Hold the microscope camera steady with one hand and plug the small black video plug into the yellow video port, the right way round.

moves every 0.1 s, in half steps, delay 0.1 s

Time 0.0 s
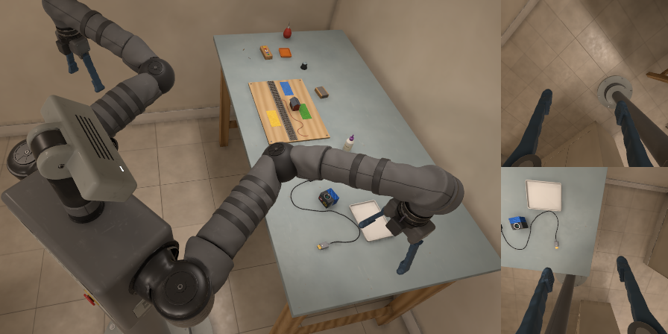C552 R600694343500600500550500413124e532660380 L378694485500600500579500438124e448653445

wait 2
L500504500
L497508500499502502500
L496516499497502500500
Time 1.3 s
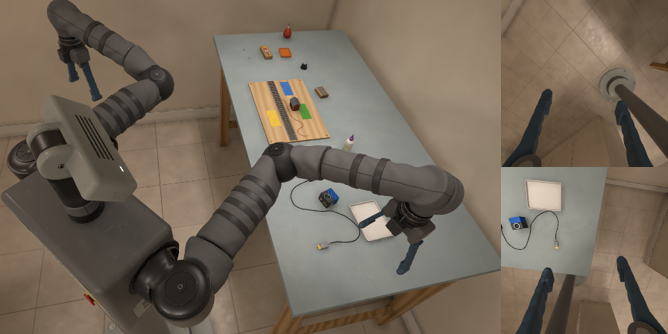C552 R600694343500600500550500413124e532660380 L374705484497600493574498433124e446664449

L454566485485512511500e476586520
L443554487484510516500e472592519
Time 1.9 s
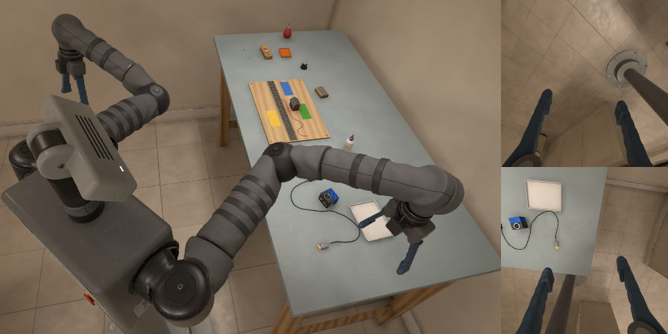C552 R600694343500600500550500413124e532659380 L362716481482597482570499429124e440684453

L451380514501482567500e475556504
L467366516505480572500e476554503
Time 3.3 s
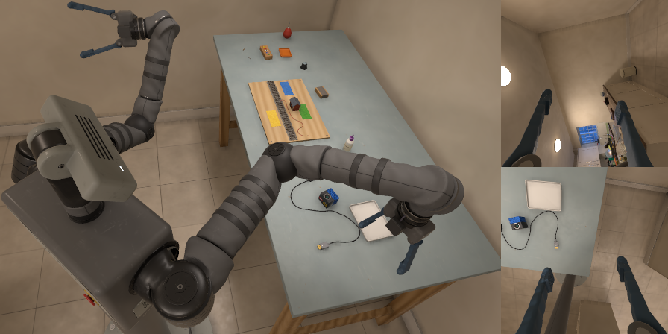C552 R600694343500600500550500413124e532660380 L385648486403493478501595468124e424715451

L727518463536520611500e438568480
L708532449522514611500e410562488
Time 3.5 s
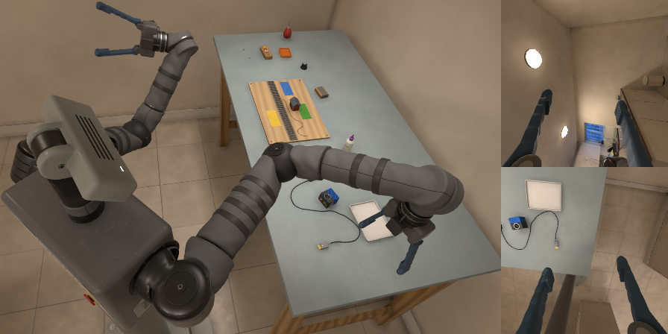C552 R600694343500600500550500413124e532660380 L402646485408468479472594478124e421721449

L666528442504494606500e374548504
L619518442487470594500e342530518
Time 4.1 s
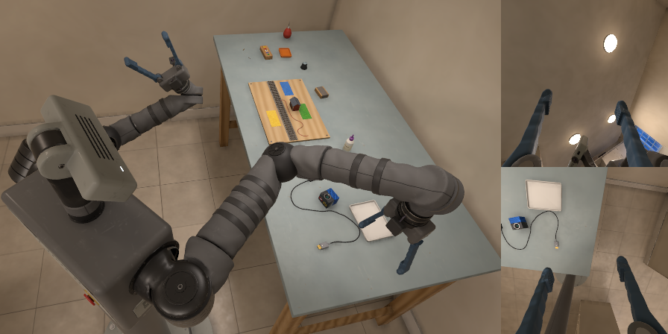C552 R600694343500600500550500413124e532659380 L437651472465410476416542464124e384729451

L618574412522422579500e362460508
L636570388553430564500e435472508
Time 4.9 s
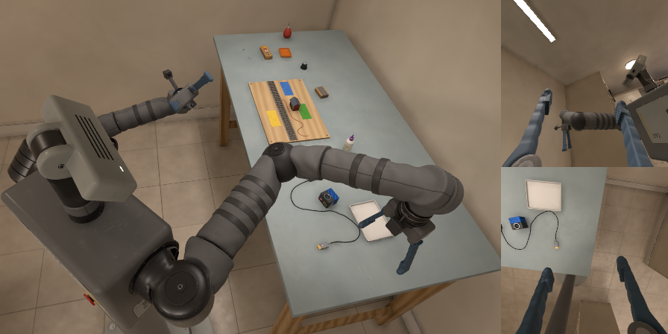C552 R600694343500600500550500413124e532660380 L474667448531430435434533433124e380726453

L655544509558456522500e588492504
L651544519554458524500e587486505
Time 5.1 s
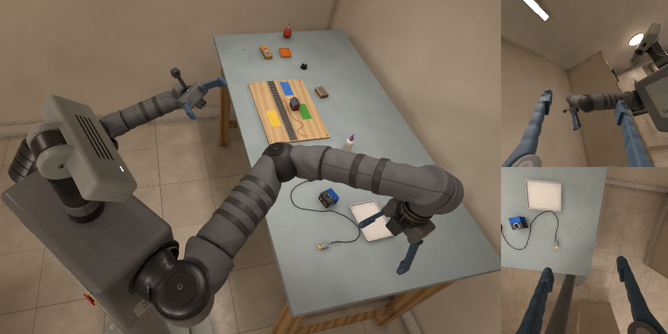C552 R600694343500600500550500413124e532660380 L486671446542444428439541432124e387726454

L644552514552466530500e583476507
L636564496552478537500e580462512
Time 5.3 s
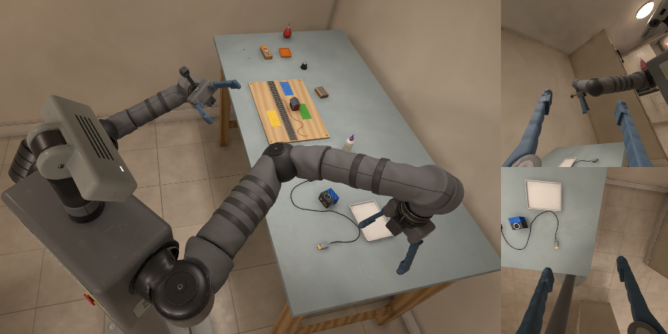C552 R600694343500600500550500413124e532660380 L498675447553458426444548432124e394725454

L623582472554492548500e575446519
L602604452555504561500e569430527
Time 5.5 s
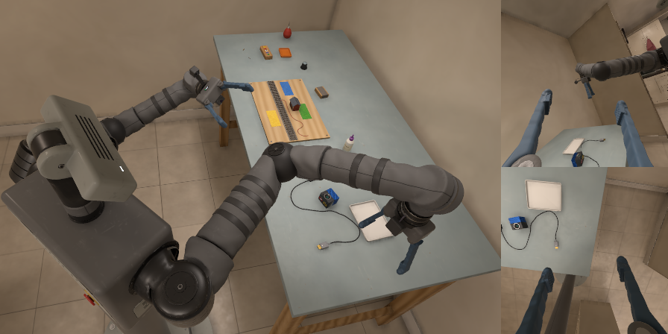C552 R600694343500600500550500413124e532660380 L508680447561473426444552435124e400723455

L579622448557510572500e562418530
L551632460555510578500e555410529
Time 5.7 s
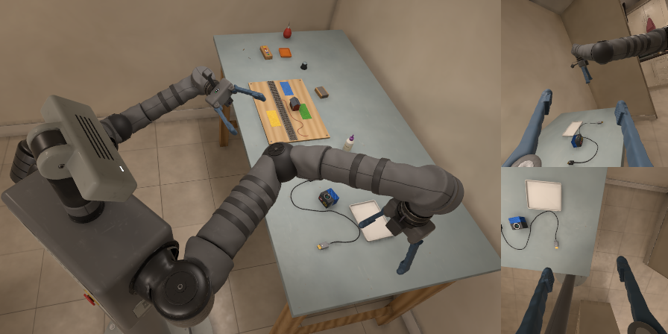C552 R600694343500600500550500413124e532660380 L517687444563492423437552443124e406718456

L529630479555508578500e549408527
L510622503556502577500e543408523
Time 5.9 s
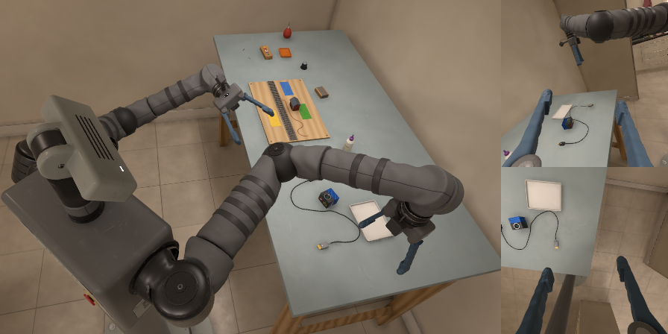C552 R600694343500600500550500413124e532660380 L522697440560516421425546452124e411712458

L497612525554496573500e539410521
L487598542553492567500e536416515
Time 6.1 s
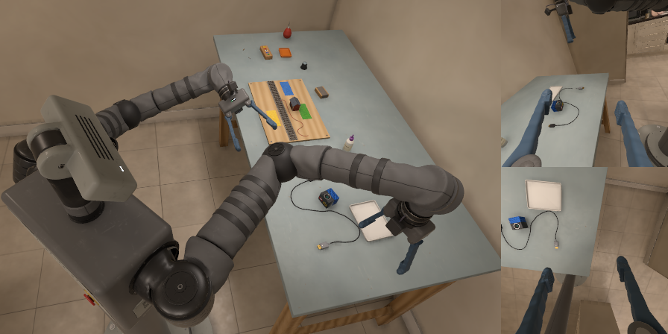C552 R600694343500600500550500413124e532660380 L524707439553538424416536459124e414705460

L480584557551488563500e531420512
L474568568548484556500e527424510
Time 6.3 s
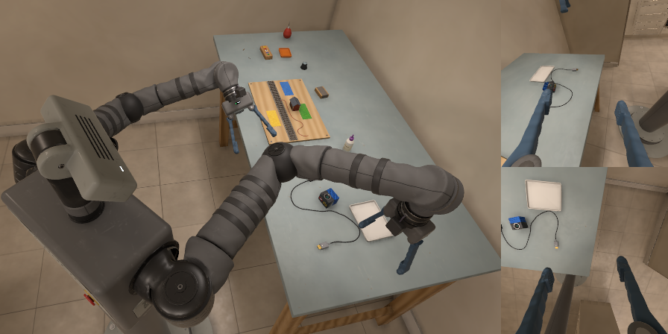C552 R600694343500600500550500413124e532660380 L523715441545558432411525462124e417699462

L471552572545482551500e523430506
L468540576542482544500e519436504
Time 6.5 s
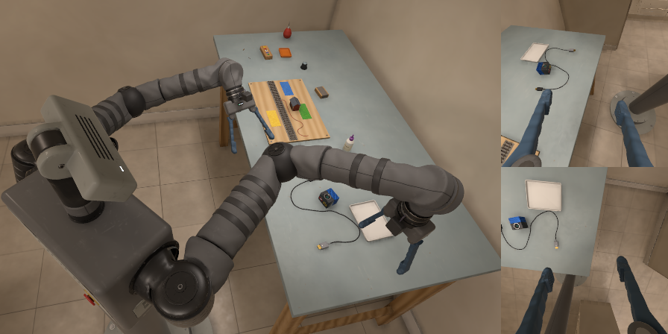C552 R600694343500600500550500413124e532660380 L522721446537572442409516462124e419693462

L470530574538482539500
L470520570536482533500
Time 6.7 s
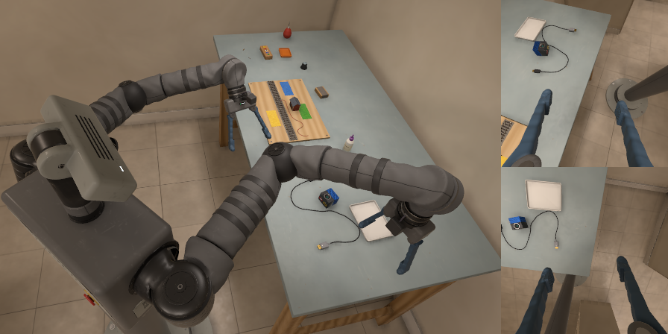C552 R600694343500600500550500413124e532660380 L519725452530582452409509459124e421688463

L473512562532484528500
L476506554527486524500
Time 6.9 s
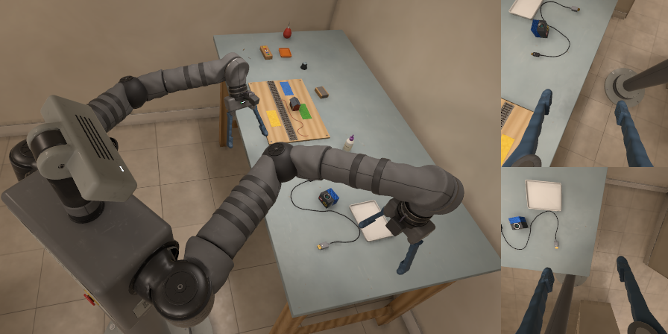C552 R600694343500600500550500413124e532660380 L517727458524589461411504455124e422684463

L479504547522488518500
L485502536517490514500
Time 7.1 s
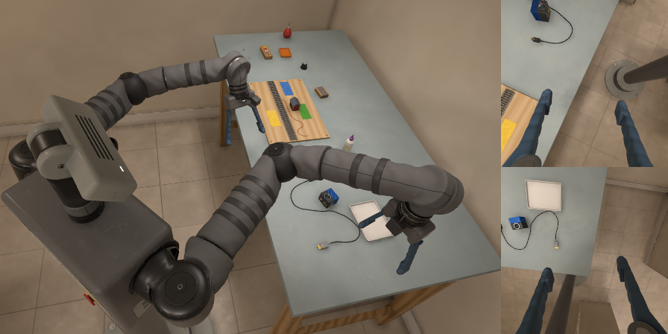C552 R600694343500600500550500413124e532660380 L515728462519593469413502452124e422680463

L489500526513492509500
hold
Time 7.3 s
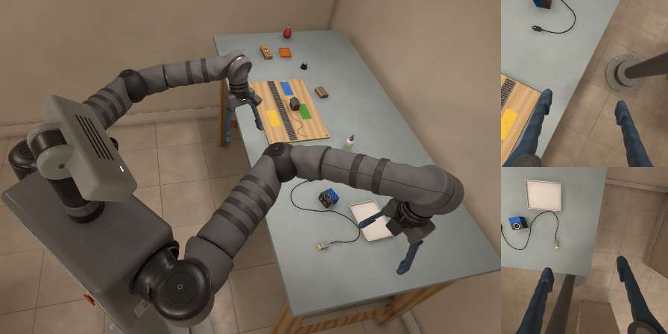C552 R600694343500600500550500413124e532660380 L513728465516595475414501449124e423678463

hold
hold
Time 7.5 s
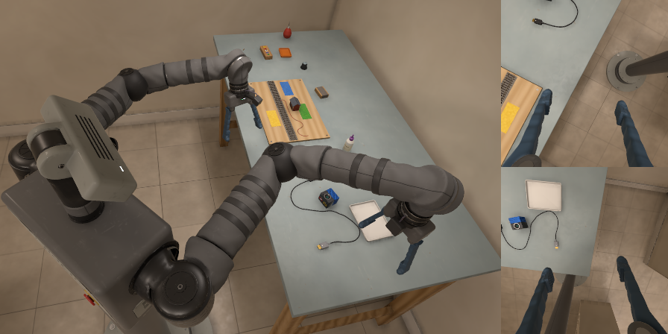C552 R600694343500600500550500413124e532660380 L513728467514596478415500447124e423677463

hold
R500502503500500500460
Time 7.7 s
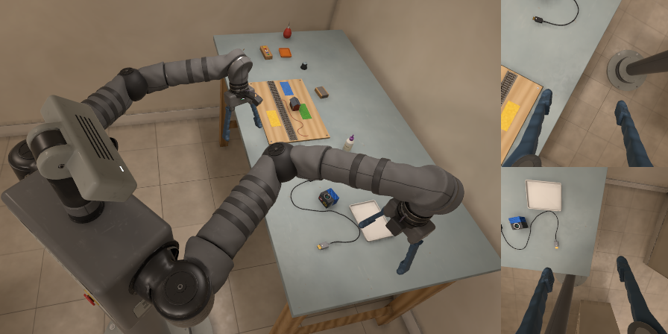C552 R600694343500600500550500413124e532660380 L513728467514597478415500447124e423677463

R498508516501500498500
R496518537
R490532569503500495500
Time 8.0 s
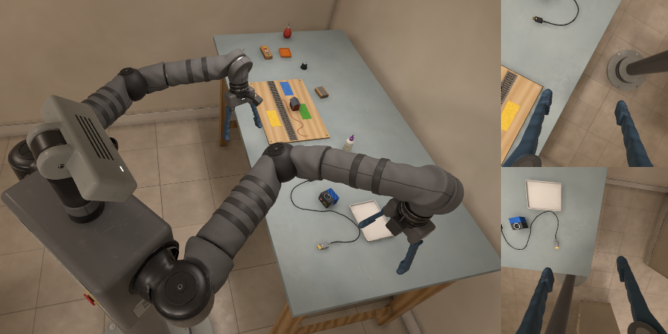C552 R600694344500600500550500413124e531661381 L513728467514597478415500447124e423677463

R488546597505500493500
R484556616506500492500
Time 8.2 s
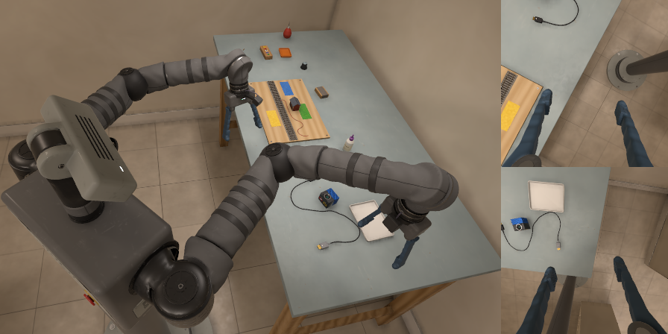C552 R600696347501600501550500413100e530662382 L513728467514597478415500447124e423677463

R484562623504500491500
R484566626507500490500
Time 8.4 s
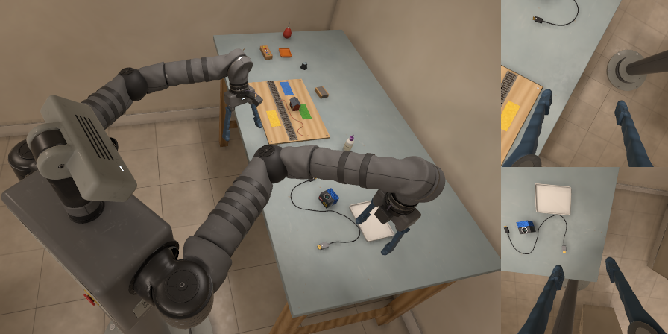C552 R599700356503600502550500413084e526668384 L513728467514597478415500447124e423677463

R484568626507500490500
R484568626507500490500
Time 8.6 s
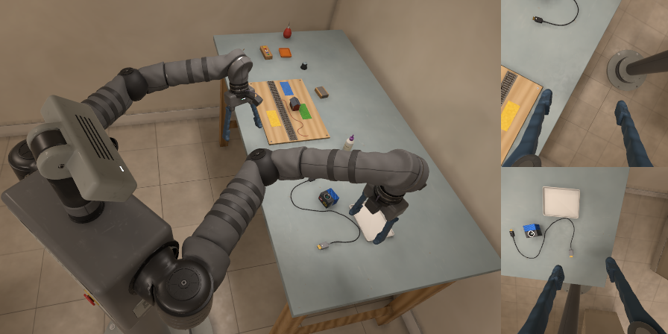C552 R598705365506600503550499413084e522676387 L513728467514597478415500447124e423677463

R484568626507500490500
R483570625506498492500e462596495
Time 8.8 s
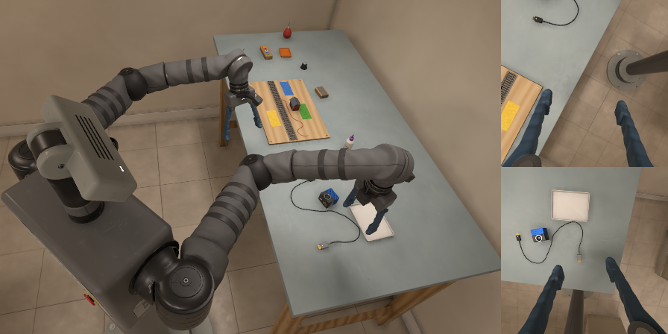C552 R596710375509600504550499413084e518684388 L513728467514597478415500447124e423677463

R484574623509498491500e468592490
R485576622509500491500e477594481
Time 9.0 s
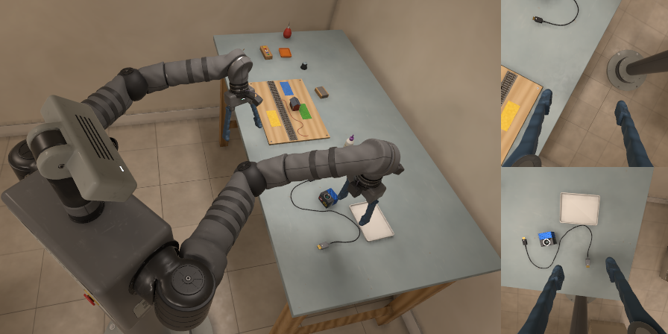C552 R595715385511599505550499413084e515691388 L513728467514597478415500447124e423677463

R488578621509500491500
R488582617507500490500
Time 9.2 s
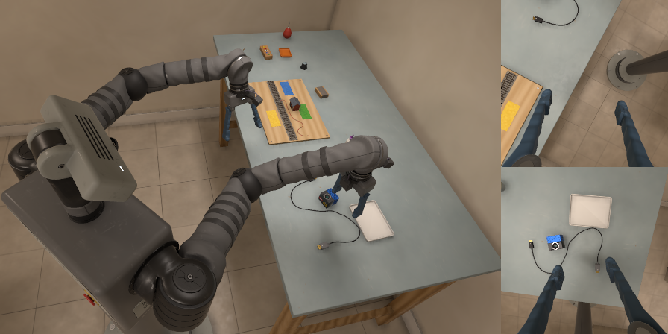C552 R594721394514599507550499413084e513698387 L513728467514597478415500447124e423677463

R489586612507498490500
R491590596507498490500
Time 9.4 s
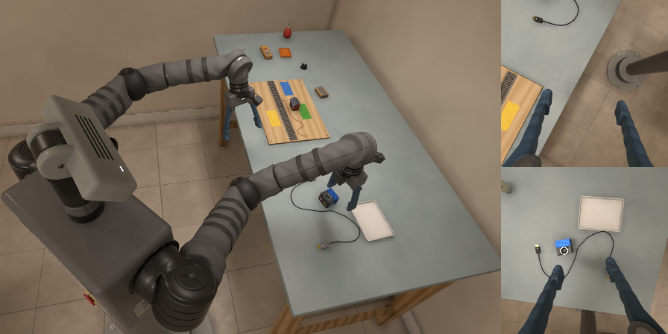C552 R593726404516598508550499413084e513706384 L513728467514597478415500447124e423677463

R492588580509498491500
R498574555507500493500
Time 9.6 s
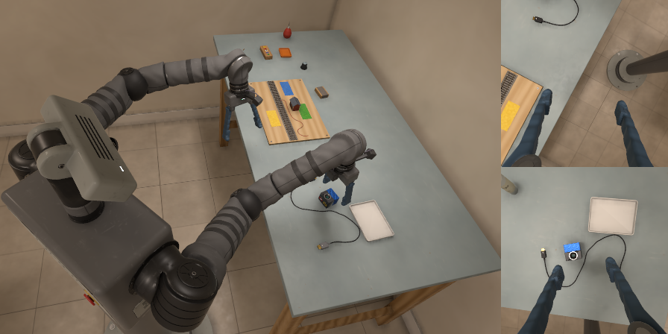C552 R593733412519598509550498413084e515714379 L513728467514597478415500447124e423677463

R500556534508500496500e508546464
R503534517e506530477
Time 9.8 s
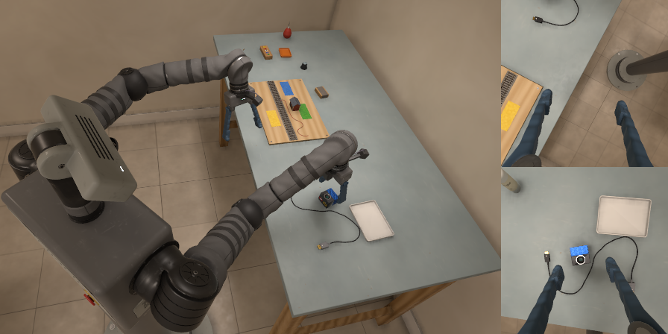C552 R592740417521597510550499414084e516720375 L513728467514597478415500447124e423677463

hold
hold
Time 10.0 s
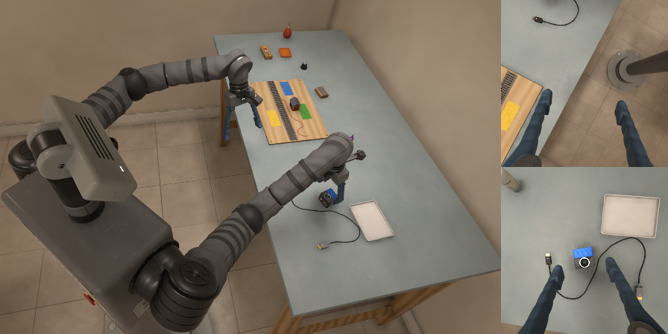C552 R592743419522597512550499413084e517722373 L513728467514597478415500447124e423677463

R502500501501500498500
hold
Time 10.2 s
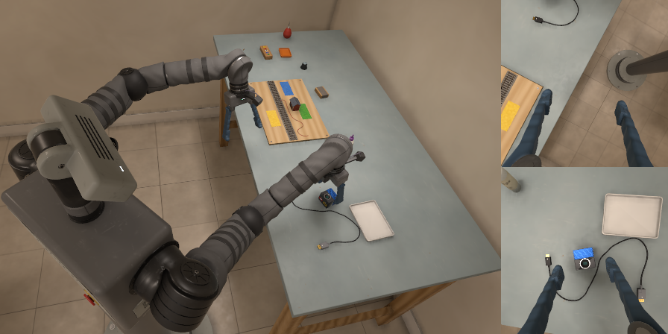C552 R592744419522597513550500413084e517723372 L513728467514597478415500447124e423677463

hold
R502512501500500500492
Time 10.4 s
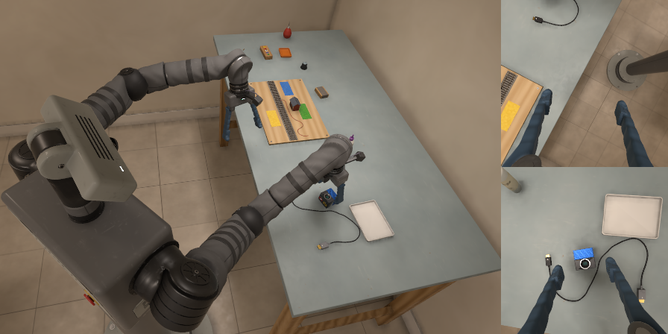C552 R592744419522597513550500413084e517723372 L513728467514597478415500447124e423677463

R504524501
R508540503
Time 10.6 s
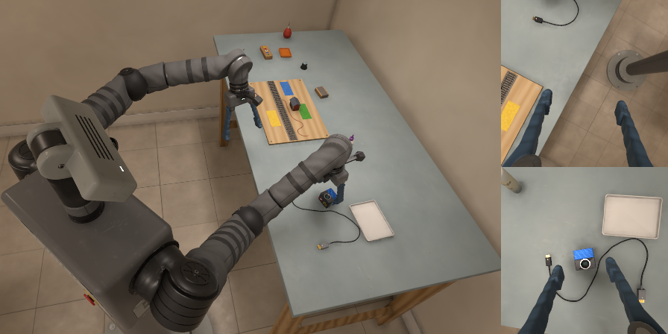C552 R592744419522597513550500413084e517723372 L513728467514597478415500447124e423677463

R509550504
R511558505
